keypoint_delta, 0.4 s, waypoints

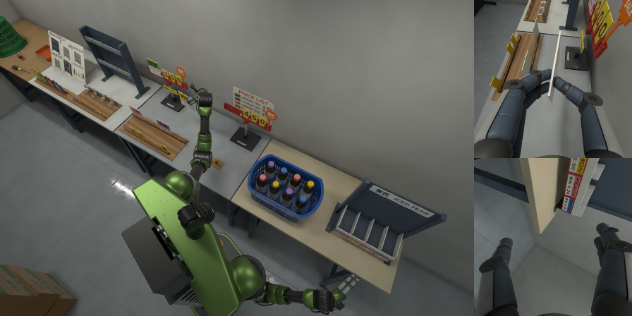R 518 1333 89, 83 39 40, 16 -85 50, 126, tips 0 -75 146, 12 74 147, -12 74 147. L -303 1136 1117, -70 62 37, 49 3 87, 0, tips 0 7 144, 12 -7 146, -12 -7 146. Base. Camera 1442, -1 86 52, 100 1 0

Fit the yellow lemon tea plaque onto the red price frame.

R500500500500500500500500499i500500500m500500500 L653438465490493495491492495t500481490i500517492m500515493 B500500500
